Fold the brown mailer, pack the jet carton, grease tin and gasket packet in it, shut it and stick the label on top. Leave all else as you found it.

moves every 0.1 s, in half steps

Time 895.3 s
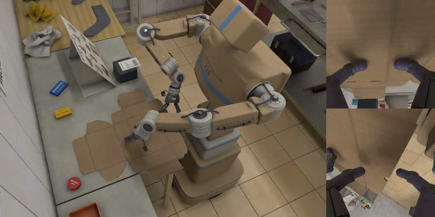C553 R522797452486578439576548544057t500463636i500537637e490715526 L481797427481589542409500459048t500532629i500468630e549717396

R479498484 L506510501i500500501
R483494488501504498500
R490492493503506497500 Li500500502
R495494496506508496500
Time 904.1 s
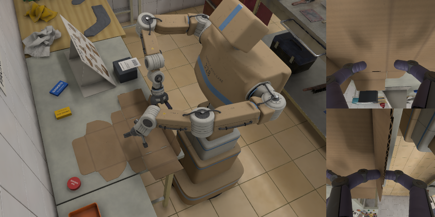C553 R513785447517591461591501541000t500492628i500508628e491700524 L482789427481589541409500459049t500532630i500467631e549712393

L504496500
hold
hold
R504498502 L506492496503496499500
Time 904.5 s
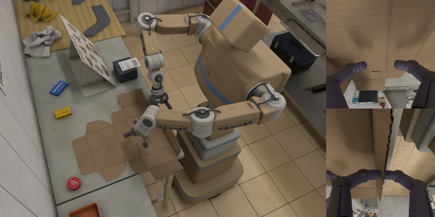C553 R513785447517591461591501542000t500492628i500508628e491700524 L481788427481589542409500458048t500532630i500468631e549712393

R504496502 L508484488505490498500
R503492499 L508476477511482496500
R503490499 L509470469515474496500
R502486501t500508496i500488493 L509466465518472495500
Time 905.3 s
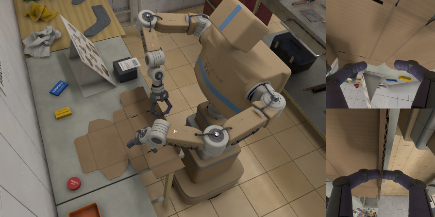C553 R513780447517591461591501542000t500492629i500507628e491697525 L483775413469580551432519429048t500532630i500468631e559712373

R502474501 L509462465519470493500
R500470500 L507462464519470493500
R500470500t500509495i500487492 L507466466519470493500
R502470501 L507472466519470493500
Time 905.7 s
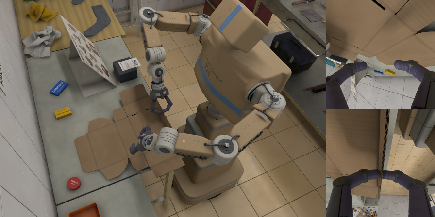C553 R513774447517591461591501541000t500492629i500507629e492693526 L484767405461575554452533419048t500532630i500468631e565713364

R502468501 L502478466519470493500
R499468502 L498488466517470492500
R497468501 L494498464515470491500
R500468500 L492504464515468491500
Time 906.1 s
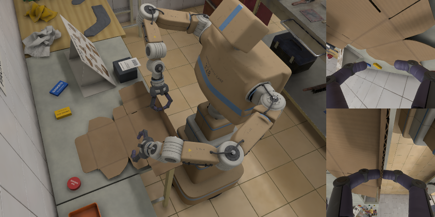C553 R513768447517591461591500541000t500493629i500507629e493689527 L482766396453571553474546415048t500532630i500468631e570715360

R498468499 L492506464515468491500
R497468501 L492504464515470491500
R496468500 L492506464517470490500
R496468500 L490506465517468492500
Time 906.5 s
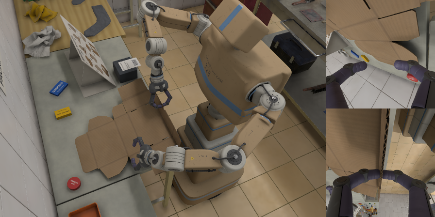C553 R512761447517591461591500541000t500493629i500507629e494686528 L480768387446568550498558418048t500532630i500468631e572718358

R496470498 L491506465515468491500
R496472498e508482497 L492506464515468491500
R496476500e508482497 L491506465515470491500
R496476500 L490506465515470491500
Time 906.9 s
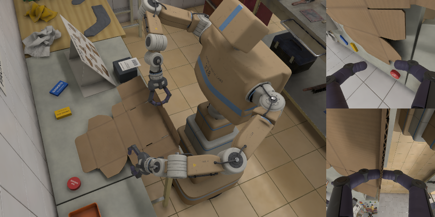C553 R511756446517591462591500541000t500493629i500507629e495682528 L477769380440567545518566427048t500532630i500468631e573721358

R497478501 L489506466515468491500
R497482501 L489514471515468491500
R497484501 L487526479515470491500
R499486502 L484548493515470491500
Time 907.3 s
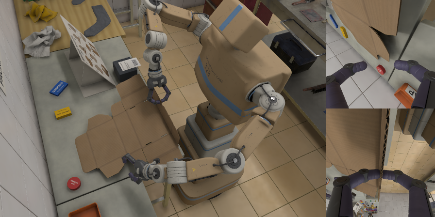C553 R510752445517591461591500541000t500493629i500507629e496680528 L473775372435566537541572444048t500532630i500468631e573724359

R499488502 L481562507512472492500
R499490502 L484556511510478493500
R499492502 L490538508506486496500
R502494501 L498518505
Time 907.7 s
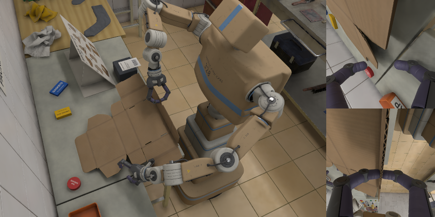C553 R509751445517591461591500541000t500493629i500507629e496679528 L470786373433567533551573455048t500532630i500468631e570730364

L502502505
hold
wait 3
R500498504 L503496503
R499498506 L502496505
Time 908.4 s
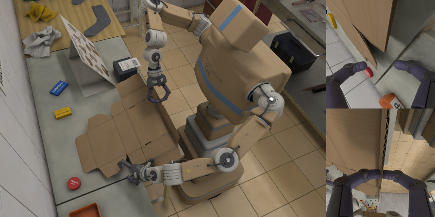C553 R509751445517591461591500541000t500493629i500507629e496679528 L470787373433567532551573455048t500532630i500468631e570730364

hold
L502494505500498500500
hold
hold
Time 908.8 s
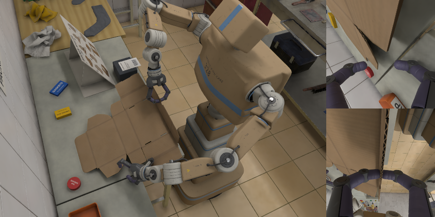C553 R509751446517591461591500541000t500493629i500507629e496679528 L469786374433567532552573456048t500532630i500468631e570731364

L494500513
L485504524500502500500
L477502531
L473500532
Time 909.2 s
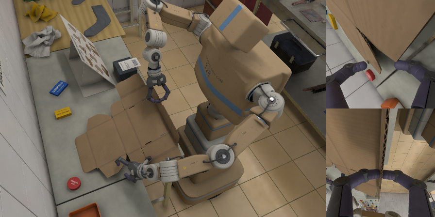C553 R509751446517591461591500541000t500493629i500507629e496679528 L466787377433567533552573456048t500532630i500468631e566730368

L473500532
L477500531e455482552
L481496529e460480554
R504500502 L486494522e464480556
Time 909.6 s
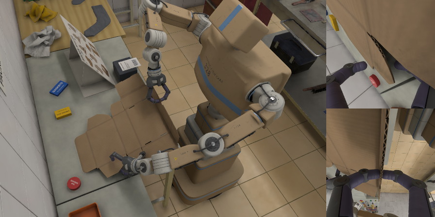C553 R509751446517591461591500541000t500493629i500507629e496679528 L459788383433567533551573456048t500532630i500468631e557726379

R507512503 L494494513e477488538
R512530508
R518554508
R524576511 L509496504
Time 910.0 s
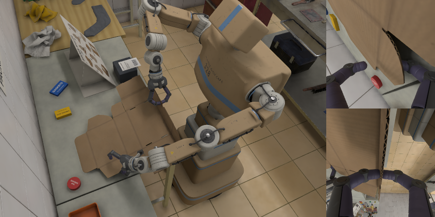C553 R511758447517591461591500542000t500493629i500507629e495683528 L457788385433567532552573456048t500532630i500468631e555724383

R526584511
R523578512 Lt500500501
R517566510e492540490
R515554507
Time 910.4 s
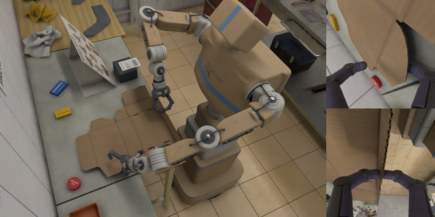C553 R515775449517591461591500541000t500493629i500507629e492693526 L458788385433567532552573456049t500533631i500468631e555725383

R511546505
R509544504t500506496i500490493 Lt500500499
R505530504t500502499i500496498
R503512503t500499500i500501500
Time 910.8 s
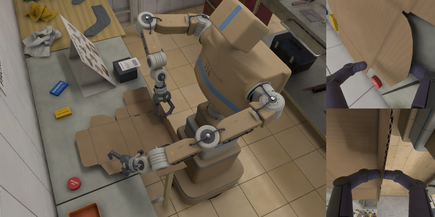C553 R517785449517591461591500542000t500493629i500508629e491699525 L458788385433567532552573456049t500533631i500468631e555725383

R503504503t500496500i500503500 Lt500499499
Rt500495500i500505500 Lt500499499
Rt500489502i500510501 Lt500499499
R502496501t500492501i500508501
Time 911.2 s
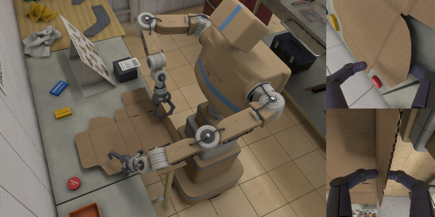C553 R517786449517591461591500542010t500486630i500513629e491700525 L458788385433567532552573456048t500533630i500468631e555725383

Ri500505501
hold
hold
Lt500500501
hold
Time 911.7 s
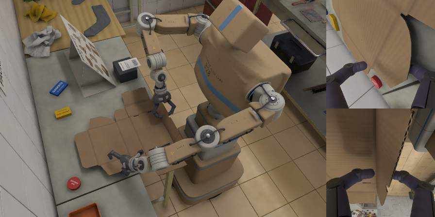C553 R517785449517591461591500542020t500481630i500518630e491700525 L458788385433567532552573456048t500533630i500468631e555724383

Lt500500501
hold
Lt500499501
R504488502t500490500i500510500
R506474505
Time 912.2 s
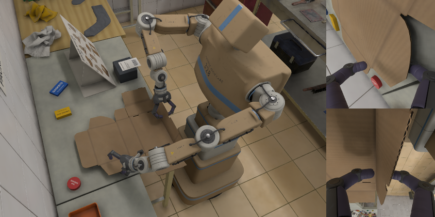C553 R517785449517591461591500541021t500481630i500518630e491700525 L458788385433567532552573456048t500533631i500468631e555725383

R509460509500506500500t500491500i500510500
R509450509500514500500t500491506i500517513 Lt500500501
R502456505497522501500t500488513i500512514
R495474502495528502500t500488513i500511511
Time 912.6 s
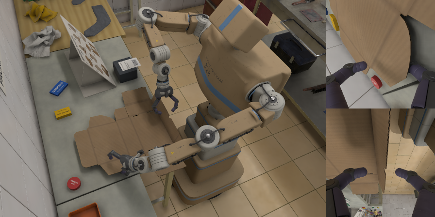C553 R518776451513590459595501532057t500465637i500539641e491694528 L458788385433567532551573456049t500533633i500468631e555724383

R489488500493534501500e501492507
R487492499494536499500e502494501 Lt500499499
R487492499495534502500t500499500
R489494500495534502500
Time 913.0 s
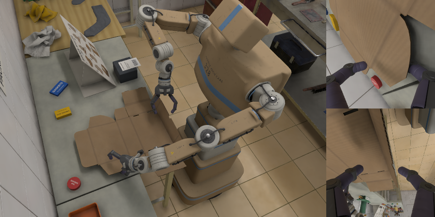C553 R514774450501588453600503507068t500457645i500543645e491692528 L458788385433567532552573456048t500532632i500468631e555724383

R490494498495536502500
R487494499495534502500t500499500
R488494497495534502500
R490496498495534502500
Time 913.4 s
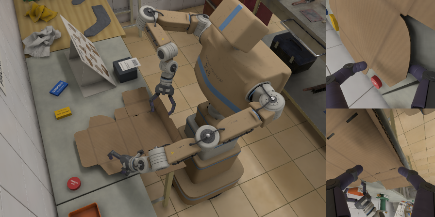C553 R511773449487586451598503480069t500457645i500543645e492691525 L458788385433567532552573456048t500532632i500468631e555724383

R489500495493536501500
R489510491493536501500
R489520484495536502500
R489530480497536503500
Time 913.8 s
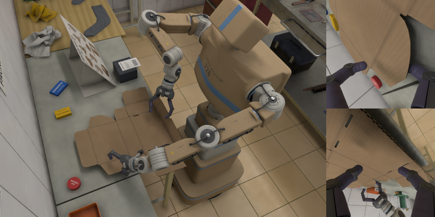C553 R508775447475584451591503458069t500456645i500543645e495692516 L458788385433567532552573456048t500532632i500468631e555724383

R490534478495536502500e522524435
R492536479495534502500e525524439
R492534479495534502500
R491532481495532502500
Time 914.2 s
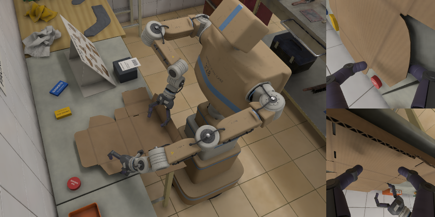C553 R505783442462582457577502436069t500456645i500543645e501697502 L458788385433567532552573456048t500532632i500468631e555724383

R494524484495526502500
R496518489495520502500
R498510495497512501500
hold
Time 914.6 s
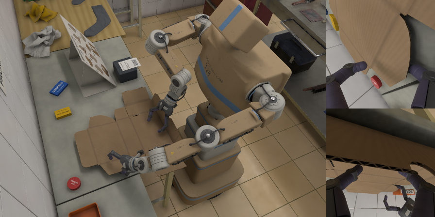C553 R503788439454580462563500422069t500456645i500543645e505702496 L458788384433567532552573456048t500532632i500468631e555724383

hold
hold
R501506503
R499516502
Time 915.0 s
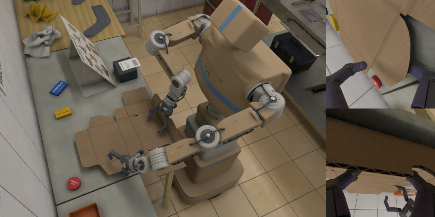C553 R503790439453580462563500422069t500456645i500543645e505703495 L458788384433567532552573456048t500532632i500468631e555724383

R497524501500502500500
R498526499
R500522500
R501516503 L509496509500502500500
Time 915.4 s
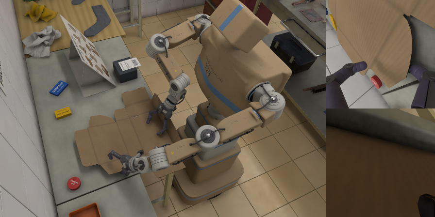C553 R502794438452579462562500422070t500455644i500542645e505706495 L458788385433567533551573455048t500533632i500468631e555724383

R500516504t500501500i500501501 L514502522499506502500
L517492521497508507500
L520474509493512515500
Rt500501501 L520464505491516520500e544536452
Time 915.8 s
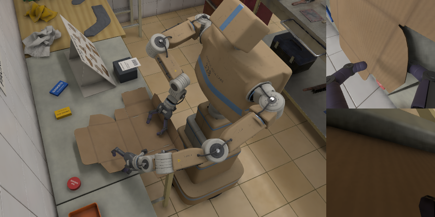C553 R502794438452579462562500422070t500456644i500543644e505707495 L461786387431563535542575449049t500533632i500468631e562731374

Rt500502501 L519462511492520523500
Ri500501502 L520460513490524526500
L523462512490524526500
Rt500502501 L525464513489522526500
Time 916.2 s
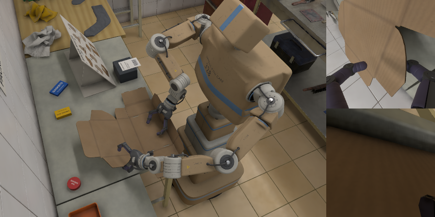C553 R502794438452579462562500422070t500456644i500543645e505707495 L465779389427553542521577440050t500534633i500468631e571736366

L527466514487524525500
Ri500501502 L527470512487524525500
Rt500502501 L526476511486524522500t500497500
L526478511484526521500
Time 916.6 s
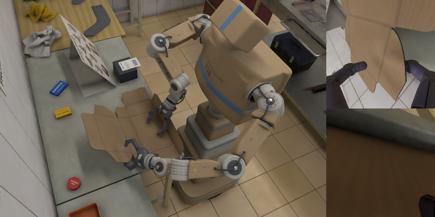C553 R502794438452579462562500422070t500456645i500543645e504707495 L471772392426544551493570429049t500534633i500468631e578738361

L527478512484526521500t500497499
L527480512484524521500t500497499
Rt500503501 L529482513484524521500
L529484513484524521500t500497499
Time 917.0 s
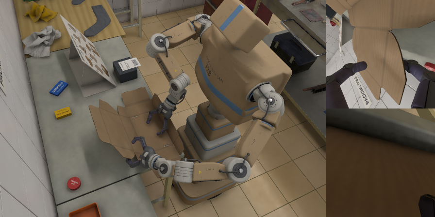C553 R502794438452579462562500422070t500456645i500543645e504707495 L476769394429539558471559425049t500533633i500468631e582737357

L530484511483524523500
L530484511483524523500
L532486512484524521500
L535486514484524521500
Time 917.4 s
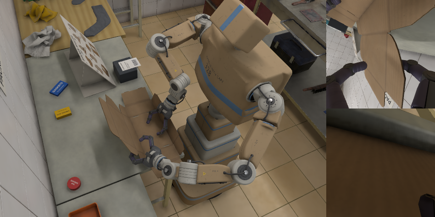C553 R502794438452579462562500422070t500456645i500543645e505707495 L484766397435535567446540426048t500533633i500468631e585736354

L536488512484524521500
L536490512486524522500
R501518503t500503500 L536492512486524522500
Ri500502502 L536496512484524521500
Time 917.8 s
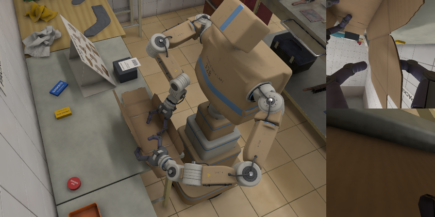C553 R502794438452579462562500422070t500456645i500543645e505707495 L491764399440533573430524433048t500532633i500468631e589734351

L536496512484524521500
R501518503501500498500 L537498510483522523500t500500501
L538500513482520525500t500498499i500505499
L542504514482516525500t500494497i500509497
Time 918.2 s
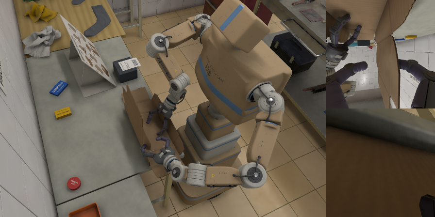C553 R502794438452579462562500422070t500456645i500543645e504707495 L499764401447533578417501444048t500533633i500469631e593733349

L543508517481510527500t500490495i500513495
L545512518481506529500t500493497i500509497
Ri500502501 L545516518481506529500t500495498i500507498
L545520518480506530500t500498499i500502500
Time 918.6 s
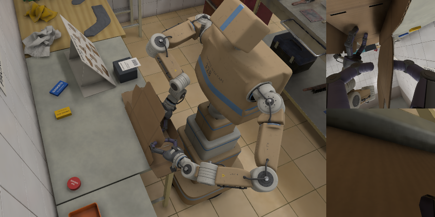C553 R502794438452579462562500422070t500456645i500543645e504707495 L510768405445533577417472452028t500526629i500481627e604734346

L540524518482506529500t500499501i500495504
L538526517483506528500t500501501i500497504
L529520513487506520500t500498501i500496503
L520516509491504516500t500497500i500499501
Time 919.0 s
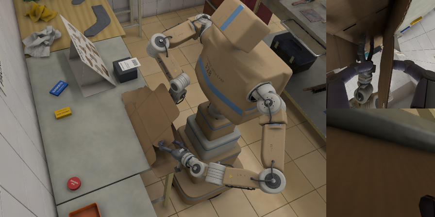C553 R502794438452579462562500422070t500456645i500543645e504707495 L517773407442531575422452460032t500526631i500478630e612736346

L510508507
L503500503499500502500t500497499
hold
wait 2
L499496502501500498500
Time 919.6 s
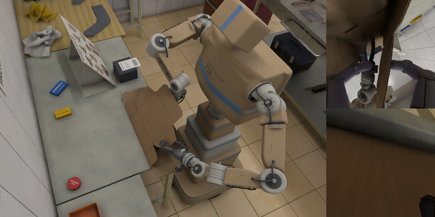C553 R502794438452579462562500422070t500456645i500543645e504707495 L518774408441531575423450460030t500523630i500477630e613737346

L490490498504498491500
L480480495509496484500t500501499i500498500
Ri500502502 L471474491514496478500
L464470488517494472500t500504500i500496500
